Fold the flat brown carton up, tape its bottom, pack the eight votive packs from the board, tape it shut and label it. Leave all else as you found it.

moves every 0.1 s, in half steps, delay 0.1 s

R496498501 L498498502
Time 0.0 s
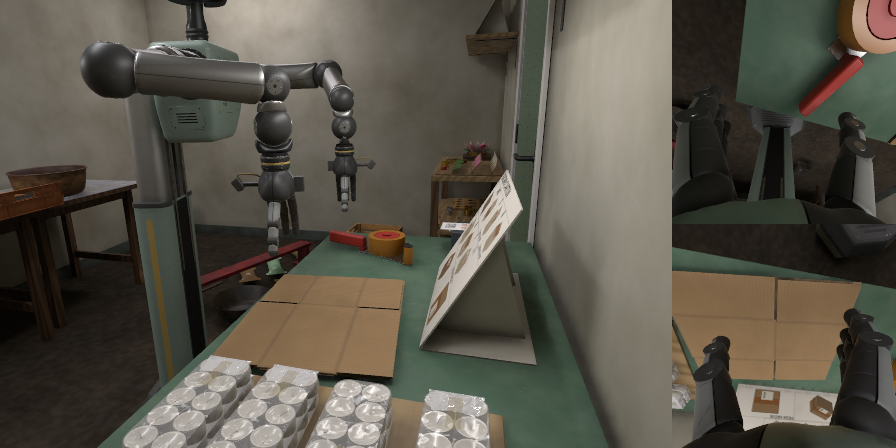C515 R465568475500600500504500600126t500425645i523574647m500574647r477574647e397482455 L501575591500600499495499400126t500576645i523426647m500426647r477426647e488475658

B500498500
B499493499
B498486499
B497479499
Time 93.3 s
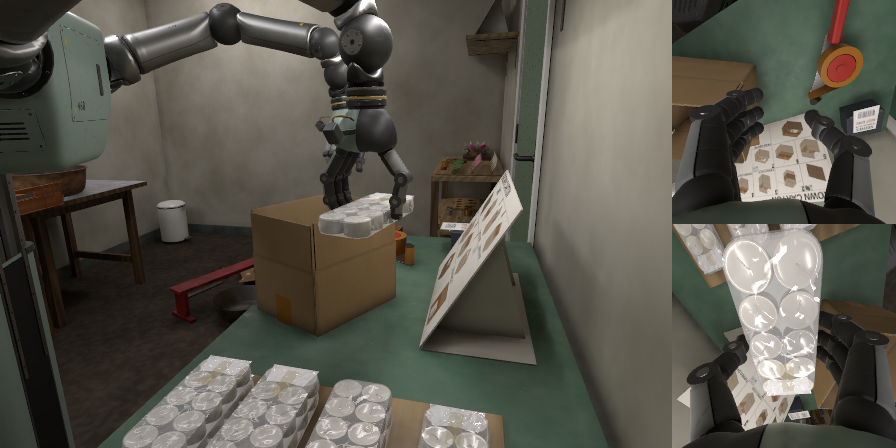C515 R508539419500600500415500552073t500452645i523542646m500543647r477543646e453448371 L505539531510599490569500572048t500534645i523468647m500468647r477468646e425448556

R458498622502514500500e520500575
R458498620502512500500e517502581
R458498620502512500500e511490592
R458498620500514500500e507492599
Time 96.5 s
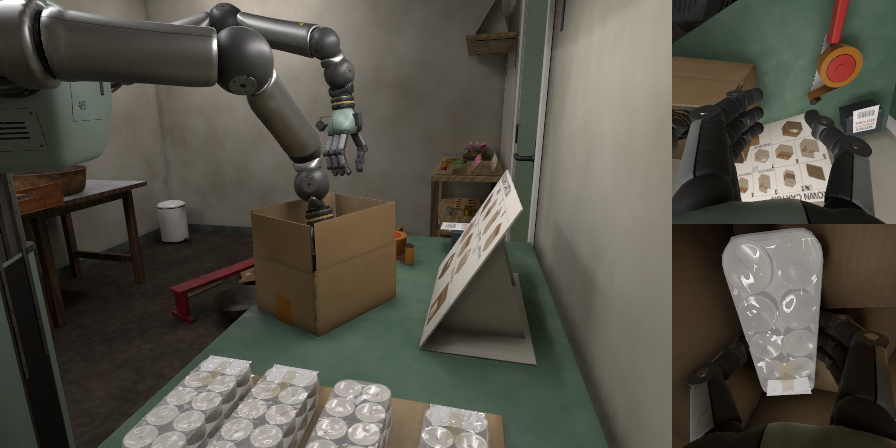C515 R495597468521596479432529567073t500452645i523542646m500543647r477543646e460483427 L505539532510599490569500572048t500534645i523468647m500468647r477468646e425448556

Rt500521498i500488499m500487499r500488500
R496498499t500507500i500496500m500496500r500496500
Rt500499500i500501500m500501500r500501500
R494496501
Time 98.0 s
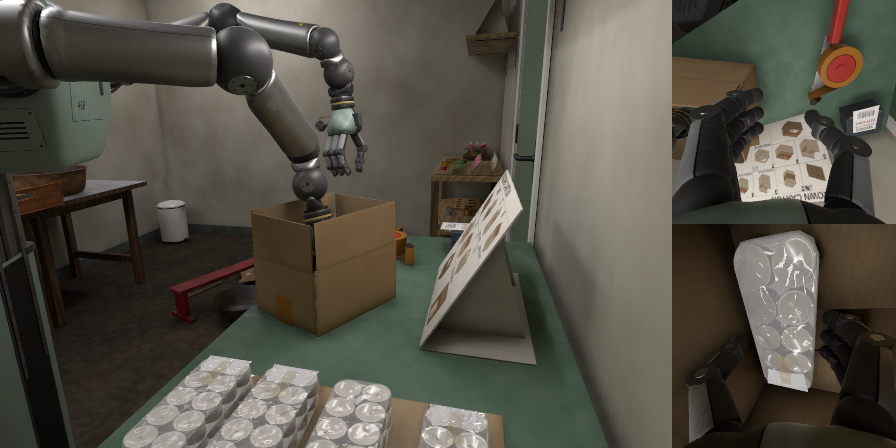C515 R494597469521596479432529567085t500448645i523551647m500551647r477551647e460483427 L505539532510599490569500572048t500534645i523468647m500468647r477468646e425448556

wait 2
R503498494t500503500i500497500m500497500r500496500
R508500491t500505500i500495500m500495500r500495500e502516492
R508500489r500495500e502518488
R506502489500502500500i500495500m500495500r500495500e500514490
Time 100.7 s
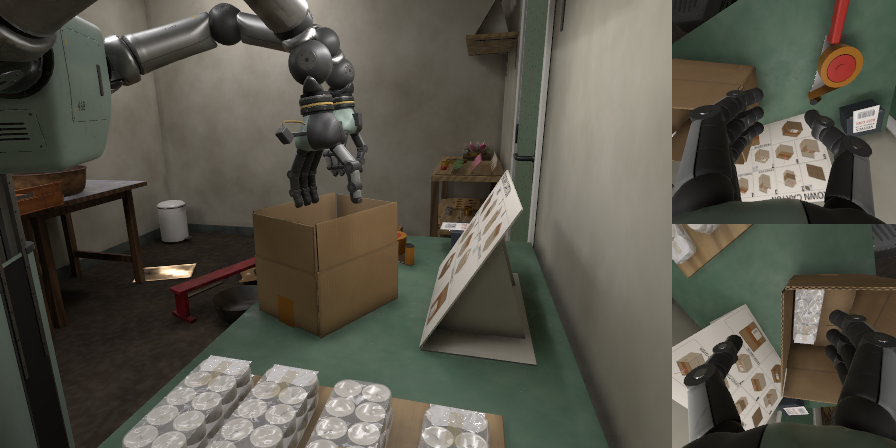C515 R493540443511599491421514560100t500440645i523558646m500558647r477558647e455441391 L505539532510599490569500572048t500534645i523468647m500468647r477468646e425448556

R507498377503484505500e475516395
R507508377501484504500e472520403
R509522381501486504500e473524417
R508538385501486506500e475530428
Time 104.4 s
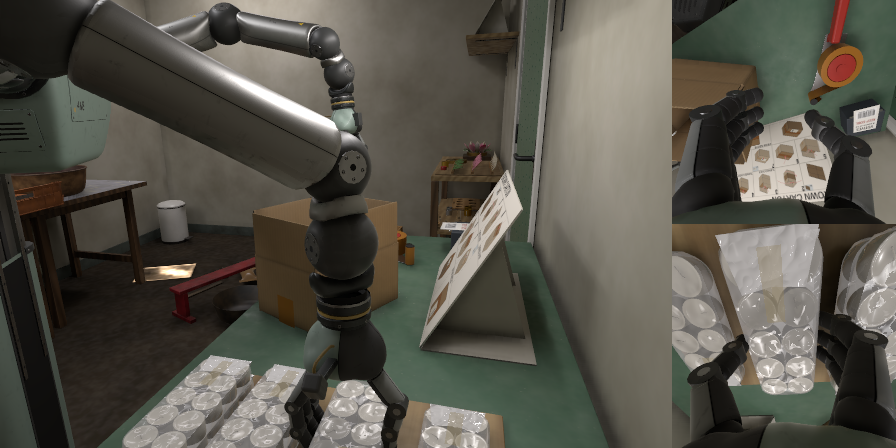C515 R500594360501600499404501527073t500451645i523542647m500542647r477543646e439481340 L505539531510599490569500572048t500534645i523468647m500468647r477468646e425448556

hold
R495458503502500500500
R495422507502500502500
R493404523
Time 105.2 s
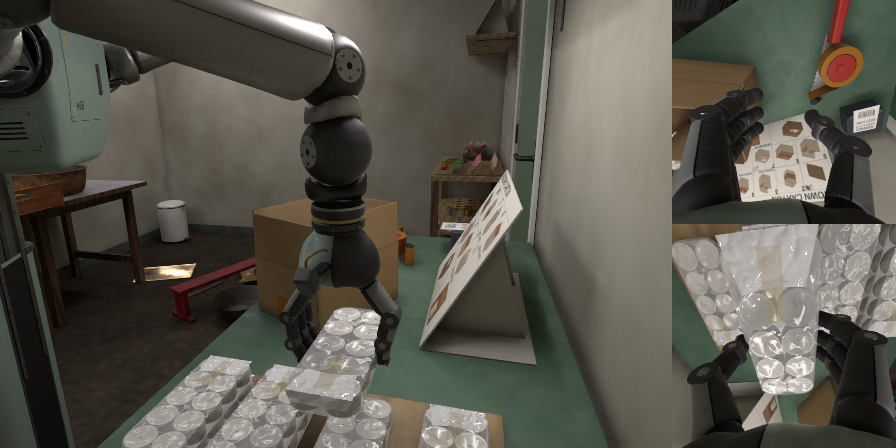C515 R499567370500600500405500531073t500451645i523542647m500542647r477543646e436472338 L505539531510599490569500572048t500534645i523468647m500468647r477468646e425448556

R490400584500510502500e522438535
R489402588502510502500e524432543
R488412591502512500500e523432549
R489432600500514500500e529438561
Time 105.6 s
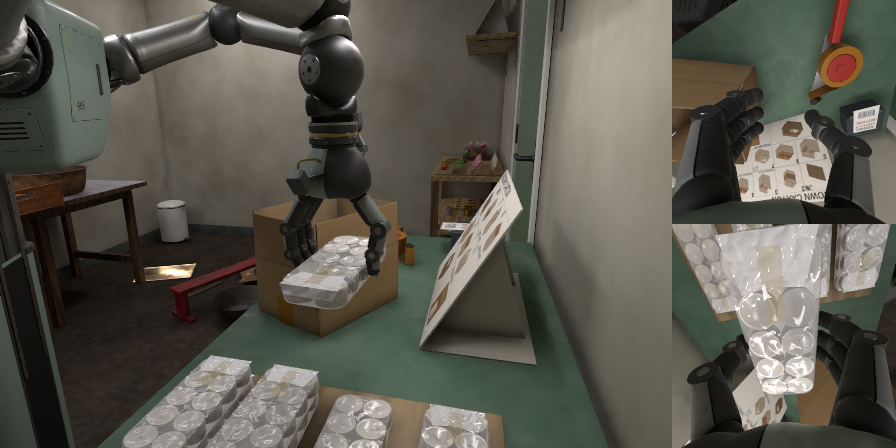C515 R497547388500600500408500538073t500451645i523542647m500542647r477543646e439459343 L505539531510599490569500572048t500534645i523468647m500468647r477468646e425448556

R487452608500514500500e533446570
R486474617500514500500e538464577
R486486626500514500500e543482582
R486494626502514500500e545494586
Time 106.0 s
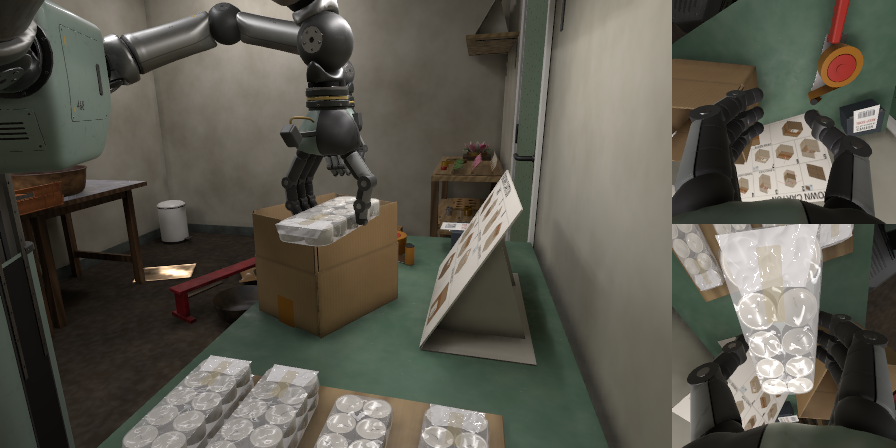C515 R495538412500600499412500548073t500451645i523542647m500542647r477543646e445447357 L505539531510599490569500572048t500534645i523468647m500468647r477468646e425448556

R485498630502516500500e541492593
R483498629502516500500e533482606
R483498629500516500500e528488609
R483496629500516500500e525500611
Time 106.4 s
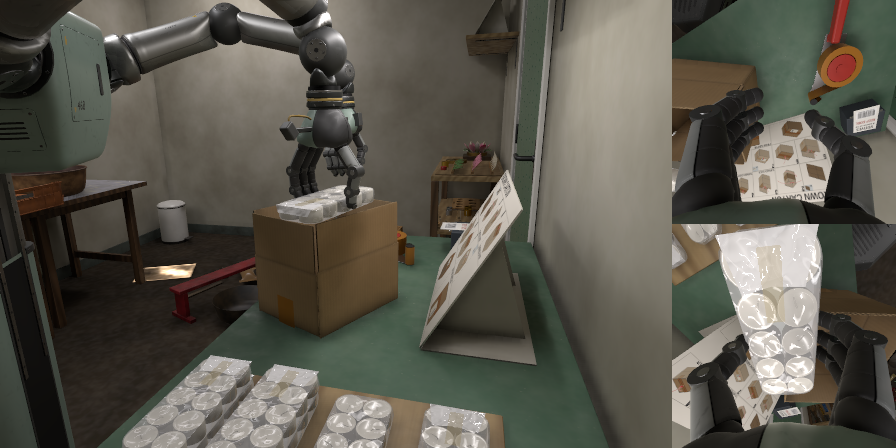C515 R492538440500600500419500559073t500451645i523542647m500542647r477543646e454444377 L505539531510599490569500572048t500534645i523468647m500468647r477468646e425448556

R486498628502516500500e520508610
R486498626502516498500e513512612
R486498617500516498500e505514609
R488498573e501512569
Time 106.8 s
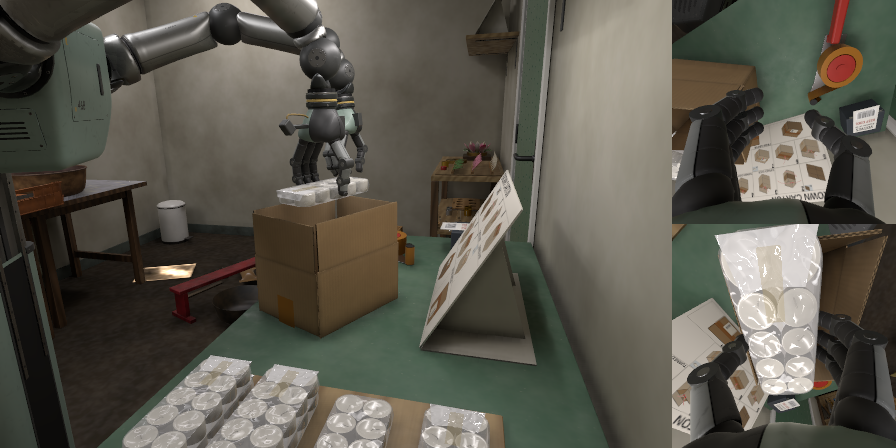C515 R490539468500600500427500568073t500451645i523542647m500542647r477543646e458445401 L505539532510599490569500572048t500534645i523468647m500468647r477468646e425448556

R493498523502502500500e499506524
hold
hold
hold
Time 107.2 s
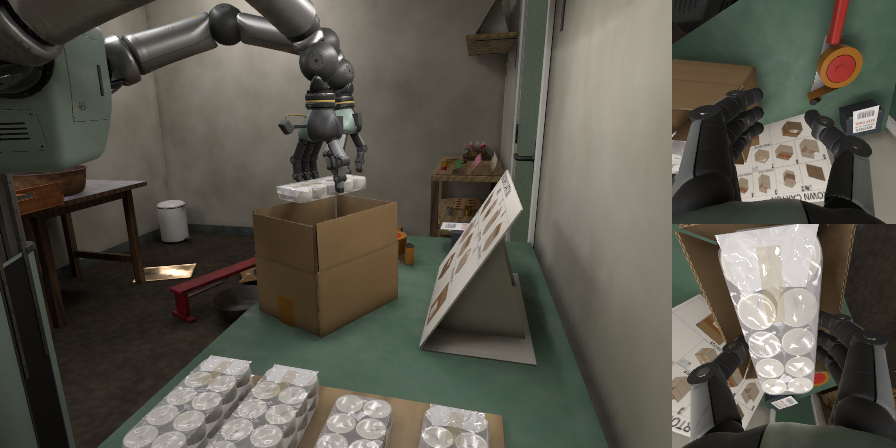C515 R489539474499600500429500570073t500451645i523542647m500542647r477543646e458446409 L505539532510599490569500572048t500534645i523468647m500468647r477468646e425448556

hold
R498498498
hold
R497498495
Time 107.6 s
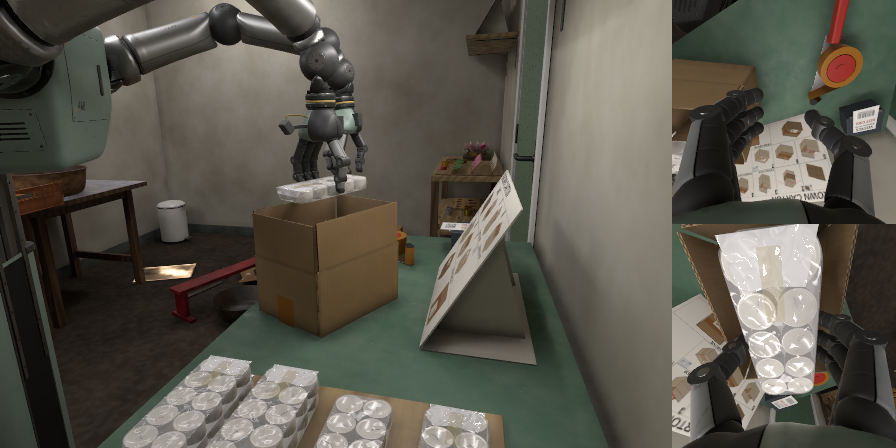C515 R489539474499600500429499570073t500451645i523542647m500542647r477543646e458446409 L505539532510599490569500572048t500534645i523468647m500468647r477468646e425448556

hold
hold
hold
R496544501512500512500
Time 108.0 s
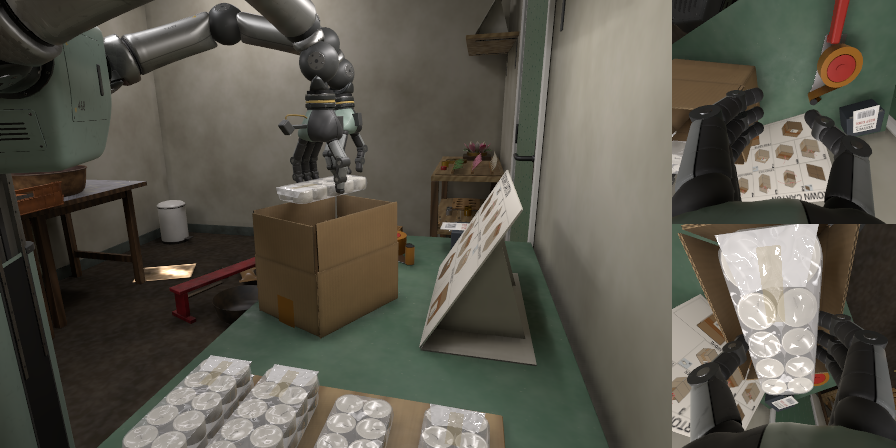C515 R489539474499600500429499570073t500451645i523542647m500542647r477543646e458446408 L505539532510599490569500572048t500534645i523468647m500468647r477468646e425448556

R491590504524500525500
R491612502526502525500
R493610503521502518500
R489610504514500513500
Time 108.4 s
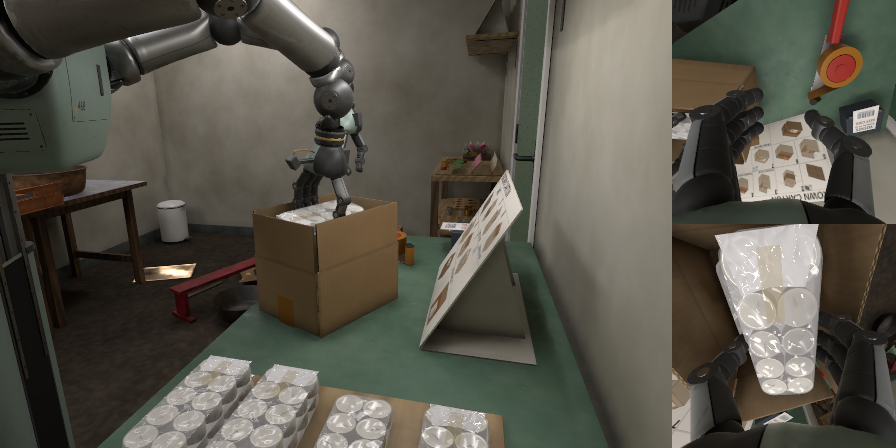C515 R487558475484598515431478569073t500451645i523541647m500542647r477542646e462460403 L505539532510599490569500572048t500534645i523468647m500468647r477468646e425448556

R486606508509500506500e506570513
R486598510
R488584508
R489574504500500500500
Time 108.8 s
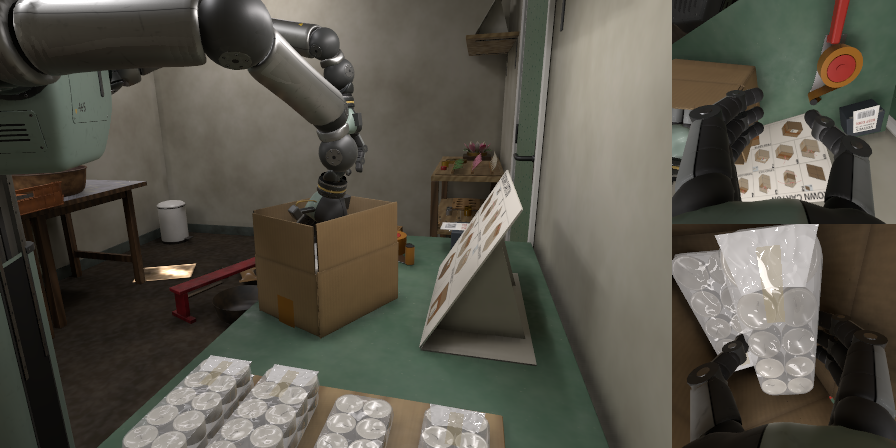C515 R485581477480596520432471567073t500451645i523541647m500542647r477542646e464475404 L505539532510599490569500572048t500534645i523468647m500468647r477468646e425448556

R491560502
R496534501
hold
hold
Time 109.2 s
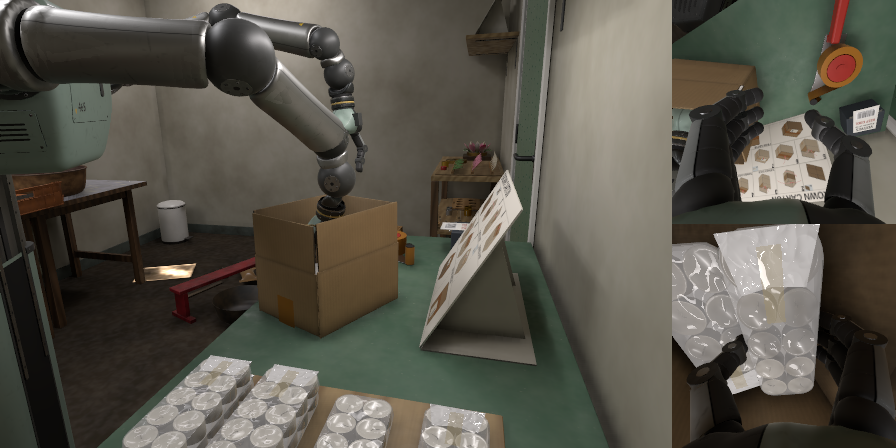C515 R484591478480596520432471567073t500451645i523542647m500542647r477542646e464484408 L505539532510599490569500572048t500534645i523468647m500468647r477468646e425448556

hold
R499502496t500521498i500488499m500488499r500488499
Rt500507500i500496500m500496500r500496500
R501502494t500499500i500501500m500501500r500501500
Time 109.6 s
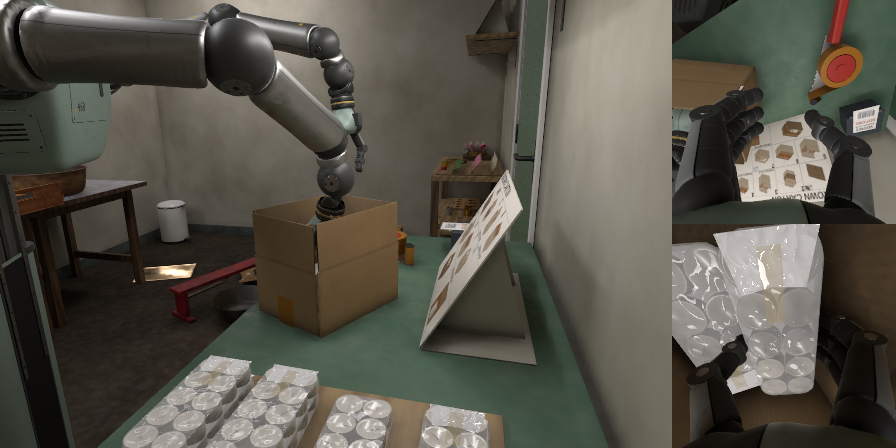C515 R484591478480596520432472567073t500451645i523542647m500542647r477543646e464484408 L505539532510599490569500572048t500534645i523468647m500468647r477468646e425448556

R501494494
R503446493500500500500t500499500
R506394491498500498500t500499500i500501500m500501500r500501500
R506370489497500495500t500498500i500505500m500505500r500505500e500414480
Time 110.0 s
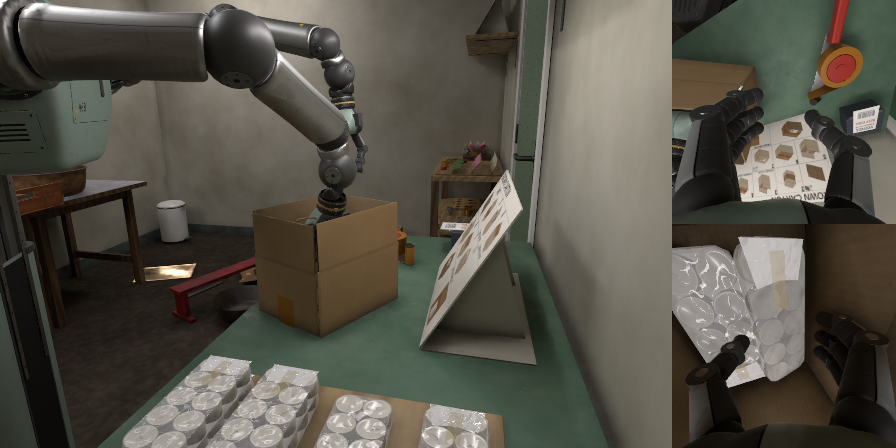C515 R486584477480596520432472567076t500449645i523543647m500544647r477544646e464481406 L505539532510599490569500572048t500534645i523468647m500468647r477468646e425448556

R504368489495500495500t500494500i500509500m500508500r500508500
R506372489495500495500t500491500i500511500m500511500r500510500
R507386483493498497500t500490500i500511500m500511500r500511500
R515400466493496495500t500494500
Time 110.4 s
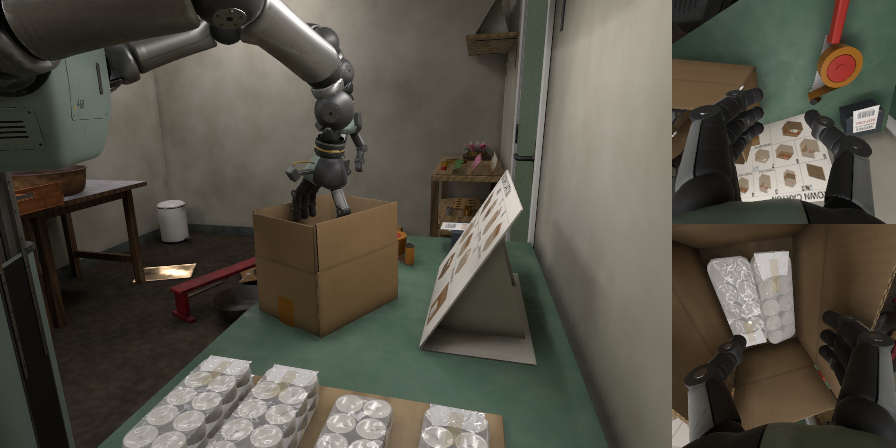C515 R487557475485597516430477568091t500444645i523552647m500553647r477553647e463463401 L504539532510599490569500572048t500534645i523468647m500468647r477468646e425448556

R521420445495494495500
R526450419497492495500t500499500e485460460
R532472398495488495500
R536486385497486495500
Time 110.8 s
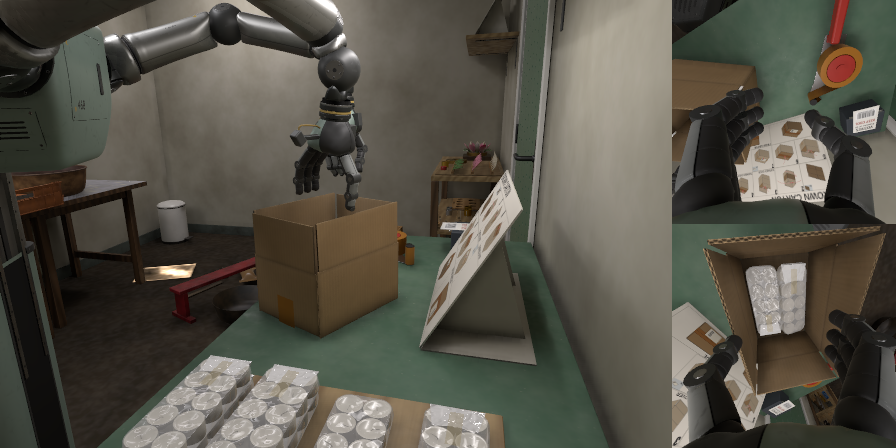C515 R493542461488599512426483565100t500440645i523558647m500558647r477558647e460451394 L505539532510599490569500572048t500534645i523468647m500468647r477468646e425448556

R537492381497486495500
R538496379497486495500
R537494381497486495500e484488456
R538494379495488495500
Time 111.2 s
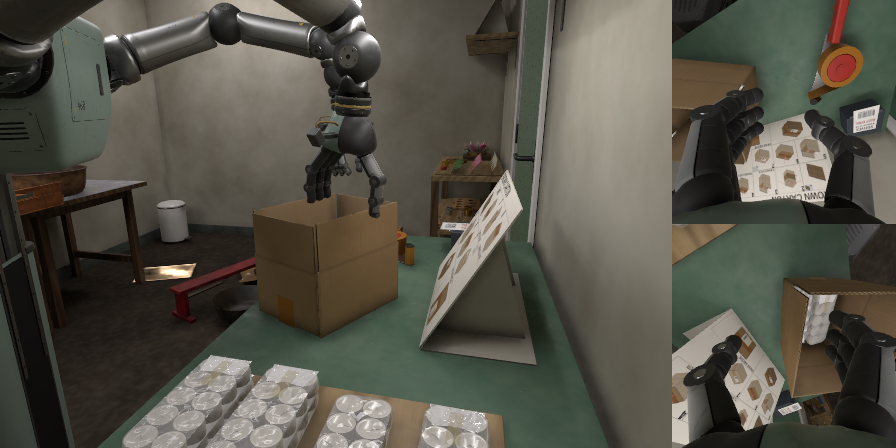C515 R502541435490599509419487557101t500439645i523558647m500558647r477558647e456448380 L505539531510599490569500572048t500534645i523468647m500468647r477468646e425448556

R537494381495488495500
R537500381497486495500
R539506381497486493500
R536520389495488495500
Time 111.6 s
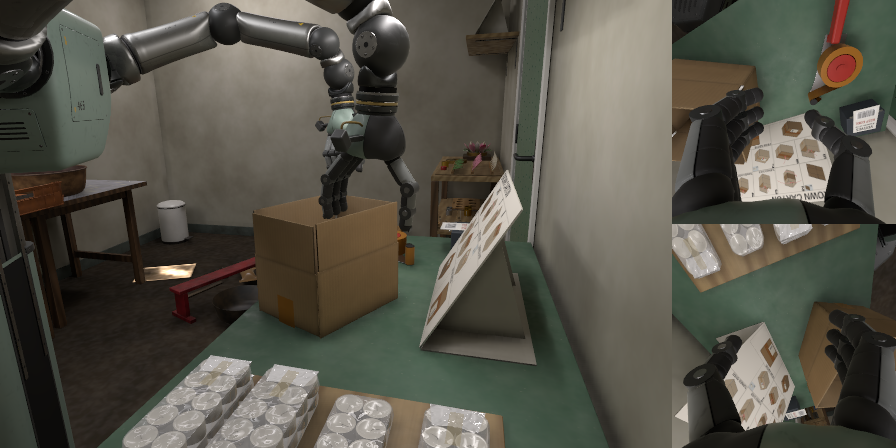C515 R510540408493600506413491549101t500439645i523558647m500558647r477558647e452447370 L505539532510599490569500572048t500534645i523468647m500468647r477468646e425448556

R532536398495488495500e505536483
R529556404497488495500e510556480
R528570406497490495500t500501500e513566484
R528578410497490495500e514568492
